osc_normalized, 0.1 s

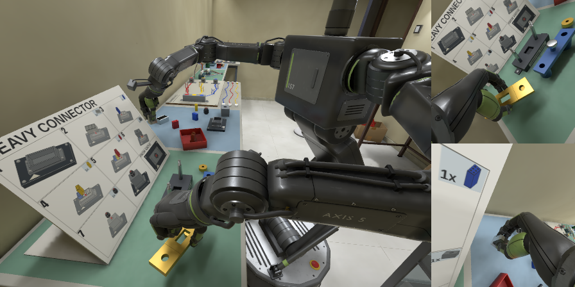R 591 -244 119, -4 -7 -100, 53 -85 3, 8, tips 15 35 124, 23 59 125, 6 58 125, -10 41 58, -21 40 52. L 539 285 76, 4 0 -100, -68 73 -3, 34, tips 15 -22 124, 23 -70 125, 7 -70 125, -10 -43 56, -22 -42 51. Base. Camera 552 530 427, -26 -82 -51, -96 28 2

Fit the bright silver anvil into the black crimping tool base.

[-0.025, 0.143, 0.035, -0.005, 0.005, 0.057, 1.00, 0.000, 0.000, 0.000, 0.000, 0.000, 0.000, 0.000, 0.000, 0.000, 0.000, 0.000, 0.000, 0.000, 0.000, 0.000, 0.000, 0.000, 0.000, 0.000, 0.000, 0.000, 0.61, 0.000, 0.000, 0.000, 0.000, 0.000, 0.000, 0.000, 0.000, 0.000, 0.000, 0.000, 0.000, 0.000, 0.000, 0.000, 0.000, 0.000, 0.000]
